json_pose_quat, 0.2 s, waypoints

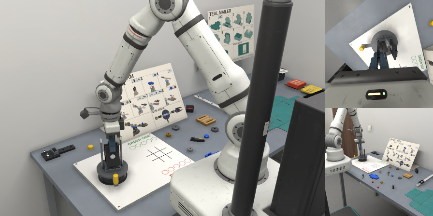R 447 243 159, -1 0 -100, 94 -34 -1, 6. Base. Camera -458 673 827, 72 -52 -45, -57 -82 2
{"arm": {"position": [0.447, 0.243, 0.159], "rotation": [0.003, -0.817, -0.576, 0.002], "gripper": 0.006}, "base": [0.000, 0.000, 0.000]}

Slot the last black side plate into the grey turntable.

{"arm": {"position": [0.446, 0.243, 0.154], "rotation": [0.000, -0.817, -0.576, -0.002], "gripper": 0.000}}
